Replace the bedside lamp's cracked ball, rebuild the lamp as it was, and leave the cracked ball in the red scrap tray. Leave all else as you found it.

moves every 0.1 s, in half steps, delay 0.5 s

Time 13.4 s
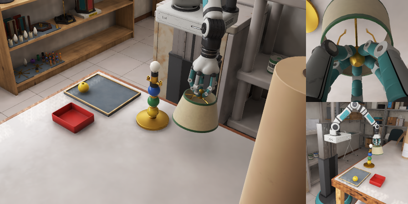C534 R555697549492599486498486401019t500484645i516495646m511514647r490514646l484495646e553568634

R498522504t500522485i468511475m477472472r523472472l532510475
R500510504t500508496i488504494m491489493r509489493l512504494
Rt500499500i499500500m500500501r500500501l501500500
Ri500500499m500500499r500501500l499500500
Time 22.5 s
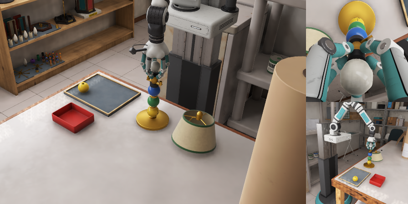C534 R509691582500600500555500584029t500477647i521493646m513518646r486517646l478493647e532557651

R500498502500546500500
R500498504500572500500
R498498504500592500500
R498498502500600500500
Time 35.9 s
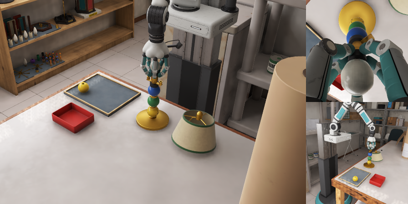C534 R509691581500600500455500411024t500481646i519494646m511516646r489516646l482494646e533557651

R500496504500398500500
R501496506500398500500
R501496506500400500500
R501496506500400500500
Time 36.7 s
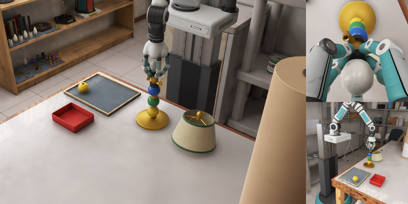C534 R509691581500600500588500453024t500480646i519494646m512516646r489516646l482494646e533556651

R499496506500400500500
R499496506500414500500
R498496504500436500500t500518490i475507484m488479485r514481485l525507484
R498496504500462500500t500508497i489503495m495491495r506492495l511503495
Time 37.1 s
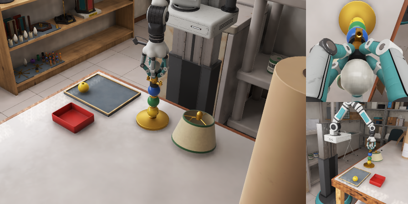C534 R510691581500600500596500528024t500480646i519493646m512516646r489516646l482494646e533556651

Rt500499500i500501500m499500500r500500501l500500501
Ri501500500m500501500r500501500l499500500
Rt500500499
Rt500500499i500500499m501500499r500500499l500500499
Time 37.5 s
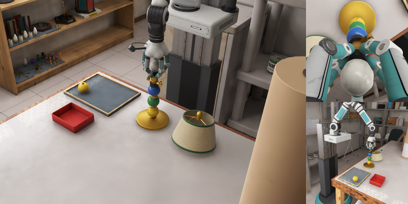C534 R510690581500600500560500580024t500480646i519493646m512516646r489516646l482494646e533556651

Rt500499499i502499499m502501499r499501499l499500499
R500498504t500496500i505498500m504504500r498504500l495498499
Rt500495500i504499500r497505500l494498499
Rm502503501r498503501l496498500
Rt500499500l499499500
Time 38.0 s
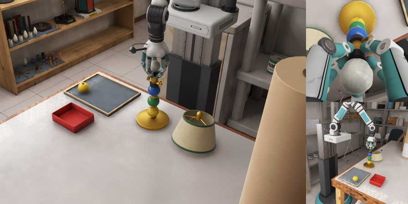C534 R509690581500600500555500584028t500478646i521493647m512518646r487518646l479493647e533556651

R498498502500518500500
R498498504500540500500
R500498504500566500500
R500498502500588500500
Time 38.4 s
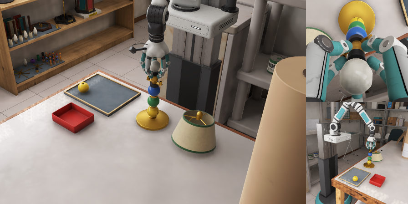C534 R510690582500600500555500583038t500473646i525492646m516521646r485522646l474492646e533556651

R500498502500600500500
R498498504500602500500
R498498504500602500500
R500498504500602500500
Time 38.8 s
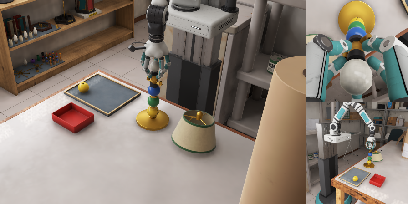C534 R509690582500600500577500564038t500473646i525492646m516522646r484522647l474491646e533556651

R500498502500602500500
R500498502500604500500
R498498504500604500500
R498498504500602500500
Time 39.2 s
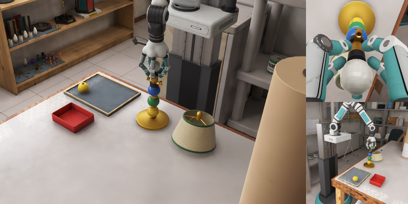C534 R509690582500600500600500492038t500473646i525492646m516522646r484522647l474491646e533556651

R500498502500602500500
R500498502500602500500
R500498504500602500500
R498498504500602500500
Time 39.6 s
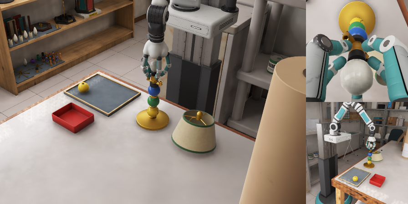C534 R509690582500600500565500424038t500473646i525492646m516522646r484522647l474491646e533556651

R498498504500602500500
R498498502498602500500
R500498502498602500500
R500498504500604500500
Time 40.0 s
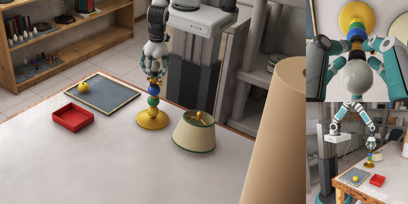C534 R510690582500600500493500400038t500473646i525492646m516522646r484522647l474491646e533557651

R500498504500604500500
R500498502500602500500
R498498504500602500500
R498498504500602500500
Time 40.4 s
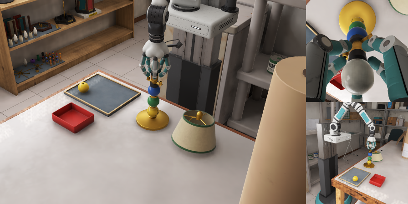C534 R509690581500600500425500434038t500473646i525492646m516522646r484522647l474491646e533556651

R500498504498602500500
R500498502498602500500
R500498502500602500500
R498498504500602500500r501499499
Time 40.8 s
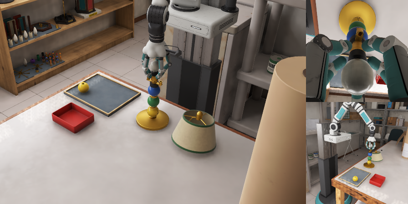C534 R509690582500600501400500507038t500473646i525492646m516522646r484522647l474491646e533557651

R498498504500586500500t500504500i497501500m497497500r503496499l504502500
R500498504500562500500t500507500i493502500m495494500r505493500l507503500
R500498502500536500500t500510500i490503500m494492500r506492500l510503500
Rt500501499i498501499m499498499r501499499l502501499
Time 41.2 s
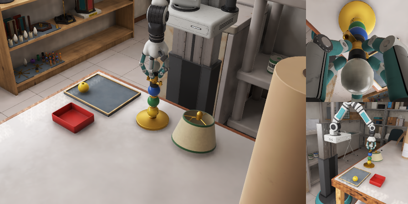C534 R510690581500600500434500575038t500473646i525492646m516522646r484522647l474491646e533557651

Rt500506496i490503494m494492494r506492494l509503494
Rt500513491i481506487m489484487r511484487l518505488
Ri482506489m489485489r510485489
Rl516505491
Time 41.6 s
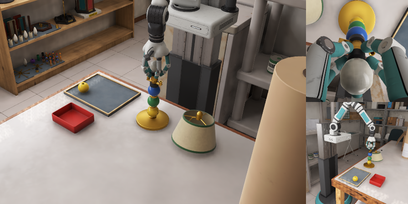C534 R510690581500600500477500597027t500478647i521493647m512517647r488517647l480493647e533557651

Rt500512494m491487491
R498494504498482500500
R498494504498460500500
R500496504500434500500
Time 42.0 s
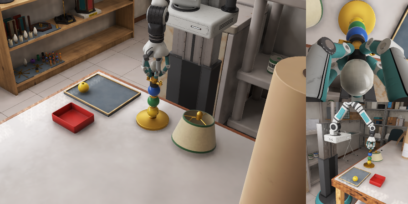C534 R510691581500600500478500598024t500479645i520493645m511516645r489516645l481494645e532557651

R500494504500412500500
R500494504500402500500t500513493i482506489m491485490r511486490l517506490
R500494504500398500500t500515492i479507487m489483488r512484488l520506488
R500494504500398500500t500517490i476507484m487481485r514481485l522507485
R500494504500398500500i475508483m487480484r514480484l523507484
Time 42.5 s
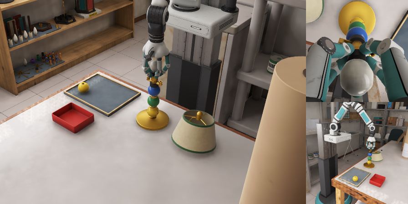C534 R509691581500600500458500591024t500479645i520494645m511516645r488515645l481494645e533557651

R500494504500398500500
R500494504500398500500t500517490l523507485
R500494504500398500500
R500492504500398500500
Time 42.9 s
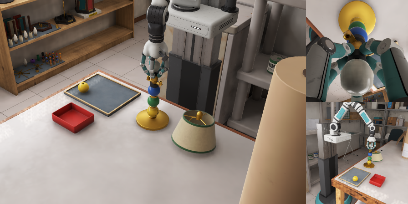C534 R509691581500600500407500538024t500480645i520494645m511516645r489516645l481494645e533556651

R500492504500398500500
R500494504500398500500
R501492506500398500500
R501492506500398500500
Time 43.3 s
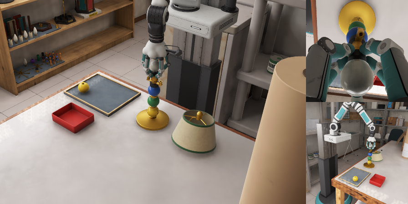C534 R509691581500600500407500462024t500480645i519494645m511516645r489515645l482494645e533556651

R500492504500398500500
R501492506500398500500
R501492506500398500500
R501492506500398500500i475507483m488479485r515481484
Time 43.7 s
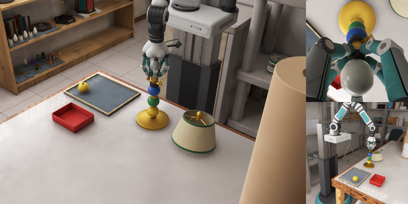C534 R509691581500600500461500408024t500480645i519494645m511516645r489515645l482494645e533556651

R500492504500398500500
R498492504500400500500
R499494506500416500500
R498498504500438500500
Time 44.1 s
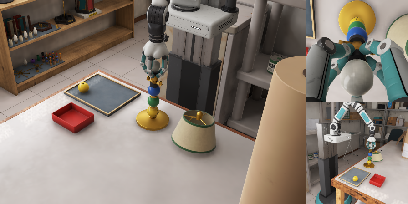C534 R509690581500600500537500407024t500480645i519494645m511516645r488515645l481494645e533556651

R500494504500464500500
R500490504
R500490504500498500500t500516490i477508484m489481486r513482486l521506486
Rt500512494i483506490m493486492r509487492l515504492
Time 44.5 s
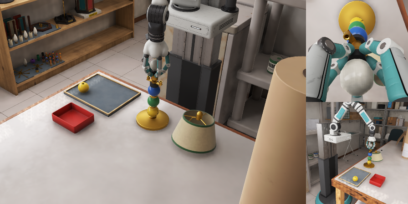C534 R509690581500600500590500457024t500480645i519493645m511516645r489515645l481494645e533556652

Ri482506489
hold
Rm492486491r509487491
R496488502500502500500
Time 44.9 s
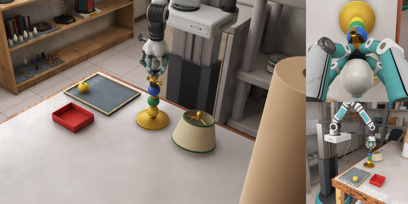C534 R510689581500600500598500479024t500480645i519493645m512516645r489515645l482494645e533556652

R492478501500504500500
R477482493500510500500
R462492480500516500500t500513492i481507488m491485490r510486490l516504490
R446514472500522500500t500515491i478508485m489483488r511484488l519505488
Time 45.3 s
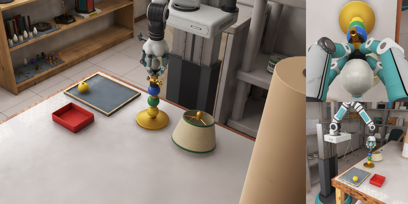C534 R510688581500600500598500479024t500479645i520493645m512516645r489516645l481494645e533556652

R436534465500528500500t500517490i476508483m488481486r513481486l522506486
R434554465500532500500t500518489i475508482m487480485r513480485l523506485
R438566469500532500500
R445574472498532502500r514481485
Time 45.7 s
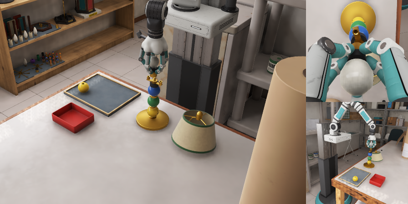C534 R506686580500600500596500473024t500479645i520493645m512516645r489516645l481494645e531556652

R451580475498534502500
R458586481498534500500
R462590482498534500500
R468592485498534502500
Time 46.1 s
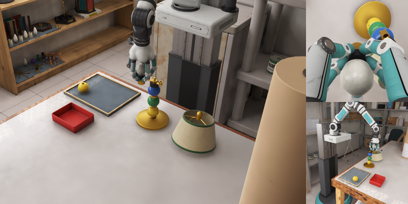C534 R492695572501600501588500453024t500480645i519493645m511516645r489515645l482494645e522567640

R475592489498534502500
R481586492500530500500
R487576495500526500500
R494560499498522500500
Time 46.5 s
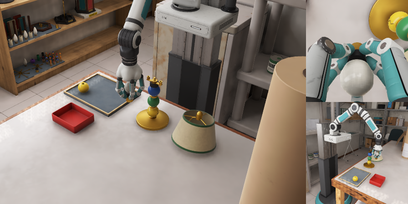C534 R482714566501600500573500432024t500480645i519493645m511516645r489515645l482494645e514582630

R498544502498514500500
R500530502498508502500
R500520502t500515491i478508486m490482488r512483487l519505488
R500510502t500506497i490503495m496492496r505493496l509502496
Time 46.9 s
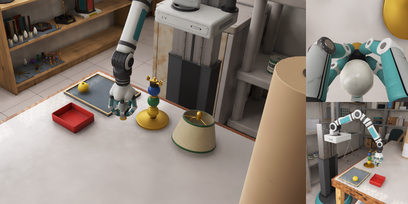C534 R477734563500600501555501416024t500480645i519493645m511516645r489515645l482494645e508597623

Rt500499500i499500500m500500501r500500501l500500501
Ri500500499m500501500r500501500l499500500
Ri500500499r500500499
Rt500500499i500500499m500500499r500500499l500500499
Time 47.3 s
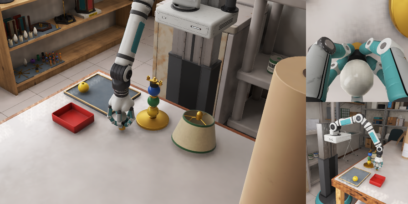C534 R476744562500600500546500411024t500480645i519493645m511516645r489515645l482494645e507603621

Rt500498499i501500499m501501499r499501499l499499499
Rt500493500i506498500m504506500r495506500l493498500
Rt500488501i512496501m508510501r492510501l488496501
Rt500488501i512496501m508510501r492511501l488496501
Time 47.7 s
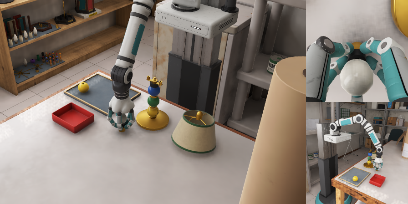C534 R476745562500600500546500411028t500478645i521493645m512518646r488517646l480493646e507604621

Rt500493501i508498501
Rt500497501i504499501m503504501r497504501l496499501
Rl498499501
hold
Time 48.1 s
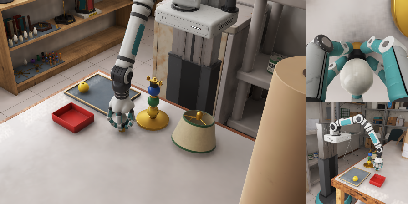C534 R476745562500600500546500411036t500473645i525492645m515521645r485520645l476492645e507604621

hold
R500476504
R500452504
R500432504
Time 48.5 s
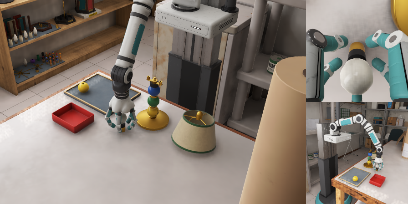C534 R476745562500600500546500411058t500463646i535489646m522530647r478530647l465489647e507604621

R498422502t500498500i502500500m501501500r499501500l498500500
R498428502500504498500t500495500i505498500m503504500r497504500l495499500
R500440504500508498500t500492500i508497500m505507500r495507500l492497500
R505440506502518500500t500490500i510497500m506509500r494509500l490497500
R511436507500528500500t500492500i508498500m505507500r495507500l492497500
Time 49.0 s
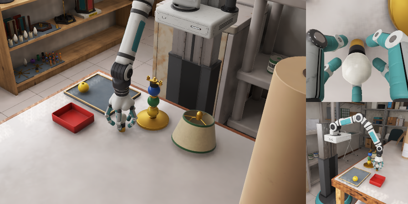C534 R476738563499600500546500411058t500463647i535489646m522530647r478530647l465488647e509597623

R515436512500534500500
R520436514500534500500
R524436515500534500500
R526438519500534498500l499500500
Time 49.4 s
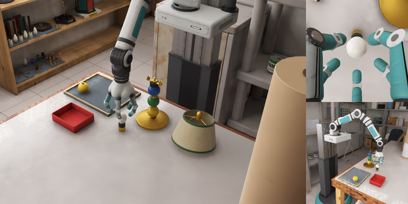C534 R476723563500600500542500409071t500457647i541487647m525535647r475535647l459487647e511587627

R531442521500534498500
R533444522502534500500
R537448526502534500500
R541452528500534500500
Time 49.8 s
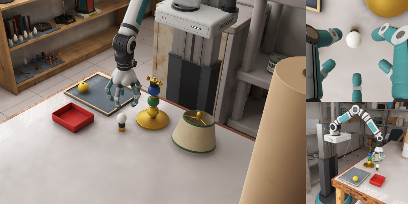C534 R480709565500600500518500402083t500450647i547485647m529540647r471540647l453485647e516576633

R546456529500534500500
R548462531500532498500
R550472533500532498500
R554484534500534500500
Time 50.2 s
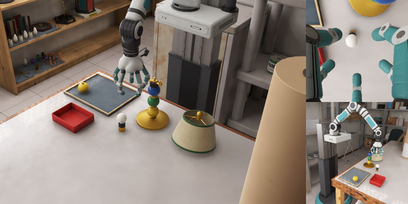C534 R487697569500600500492500400084t500450647i547485646m529540647r471540647l453485647e522567640

R552502532500534500500
R548520529500532498500
R531528521502526498500
R513526511502518500500
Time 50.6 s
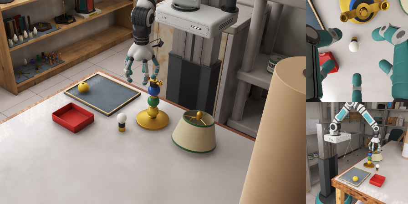C534 R498688575500600500466500406084t500450647i547485646m529540647r471540647l453485647e528559648

R503516506500510500500
hold
hold
hold
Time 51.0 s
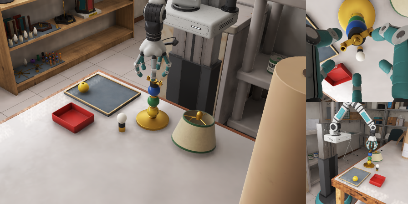C534 R509690581500600500444500417084t500450647i547485646m529540647r471540647l453485647e532557650

R500516502500498500500
R498538500t500502500i498500500m499498500r501498500l502501500
R498554500t500505500i495501500m497496500r503496500l505502500
R498560502t500505500m497496500r503496500
